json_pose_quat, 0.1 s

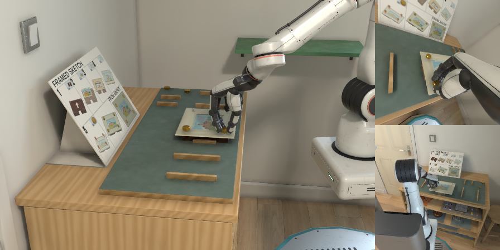R 501 -22 73, 1 -1 -100, 63 -77 1, 11, tips 16 52 175, 34 81 177, 8 89 178, -15 60 80, -31 59 73. Base. Camera 709 1332 664, -6 -92 -39, -100 7 -1
{"arm": {"position": [0.501, -0.022, 0.073], "rotation": [0.005, 0.942, 0.336, 0.004], "gripper": 0.011, "thumb": [0.016, 0.052, 0.175], "index": [0.034, 0.081, 0.177], "middle": [0.008, 0.089, 0.178], "ring": [-0.015, 0.060, 0.080], "little": [-0.031, 0.059, 0.073]}, "base": [0.000, 0.000, 0.000]}

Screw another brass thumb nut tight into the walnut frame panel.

{"arm": {"position": [0.500, -0.024, 0.071], "rotation": [0.004, 0.968, 0.252, -0.001], "gripper": 0.000, "thumb": [0.028, 0.080, 0.164], "index": [0.031, 0.067, 0.172], "middle": [0.008, 0.073, 0.171], "ring": [-0.015, 0.061, 0.080], "little": [-0.030, 0.059, 0.073]}}
